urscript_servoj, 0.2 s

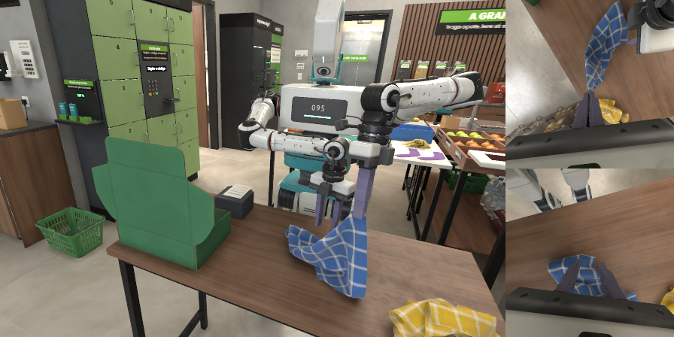R joints 77 -8 -86 77 77 -92 105, 399 115 71, 0 0 -100, 36 93 0, 45. L joints 116 32 -112 79 106 -80 114, 578 206 237, 17 1 -99, -93 33 -16, 2. Torso joints 403. Base. Camera 1186 205 558, -85 -38 -36, -42 91 2
servoj([1.3509, -0.1315, -1.5069, 1.3457, 1.3374, -1.6118, 1.8337]) # right
rq_move(165) # right
servoj([2.0208, 0.5625, -1.9554, 1.3758, 1.8474, -1.3991, 1.9826]) # left
rq_move(251) # left
set_torso([0.403])
set_base([0.000, 0.000, 0.0000])

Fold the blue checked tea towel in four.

servoj([1.3239, -0.1310, -1.5266, 1.3348, 1.3108, -1.5848, 1.8331]) # right
servoj([2.0207, 0.5630, -1.9552, 1.3759, 1.8476, -1.3990, 1.9816]) # left
rq_move(248) # left
set_base([0.000, 0.000, 0.0002])
